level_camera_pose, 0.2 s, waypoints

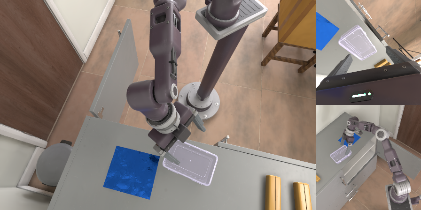R 83 550 109, 44 88 -19, 64 -16 75, 110. Camera 1537, -1 92 39, 100 1 0
R521637277544588481564484575110

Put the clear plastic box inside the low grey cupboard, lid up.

R517642274548585479553491584110
